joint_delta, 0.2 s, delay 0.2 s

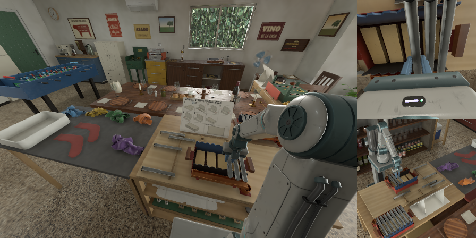R joints 14 14 10 125 -3 36 -1, 463 -33 147, 9 1 -100, -3 -100 -1, 23. Torso joints 519. Base. Camera 9 167 726, 79 16 -59, 20 -98 0

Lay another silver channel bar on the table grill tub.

R501506499504499490498487
